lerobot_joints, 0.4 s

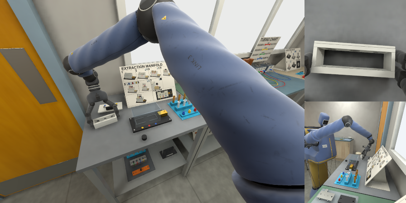R joints 121 -18 -119 76 -73 59 57, 615 282 930, -36 -19 -91, -48 88 0, 128, tips 0 -78 176, 15 72 178, -15 72 178. Torso joints 543. Base. Head -1 34. Camera 145 -2 1377, 82 -2 -57, -2 -100 0
{"j1.pos": 121.4, "j2.pos": -18.3, "j3.pos": -119.4, "j4.pos": 76.3, "j5.pos": -73.3, "j6.pos": 59.2, "j7.pos": 57.2, "grip.pos": 84, "thumb_x.pos": 0.0, "thumb_y.pos": -78.0, "thumb_z.pos": 175.9, "index_x.pos": 15.2, "index_y.pos": 72.4, "index_z.pos": 177.9, "middle_x.pos": -15.2, "middle_y.pos": 72.0, "middle_z.pos": 177.6, "t1.pos": 543.1, "forward.pos": 0.0, "left.pos": 0.0, "turn_left.pos": 0.0, "pan.pos": -1.3, "tilt.pos": 34.3}

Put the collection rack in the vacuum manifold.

{"j1.pos": 121.7, "j2.pos": -18.3, "j3.pos": -119.6, "j4.pos": 76.4, "j5.pos": -72.9, "j6.pos": 59.6, "j7.pos": 57.4, "grip.pos": 72, "thumb_x.pos": 0.0, "thumb_y.pos": -61.8, "thumb_z.pos": 178.7, "index_x.pos": 15.2, "index_y.pos": 61.2, "index_z.pos": 179.3, "middle_x.pos": -15.2, "middle_y.pos": 59.8, "middle_z.pos": 178.9, "t1.pos": 543.7, "forward.pos": 0.0, "left.pos": 0.0, "turn_left.pos": 0.0, "pan.pos": -1.2, "tilt.pos": 34.3}
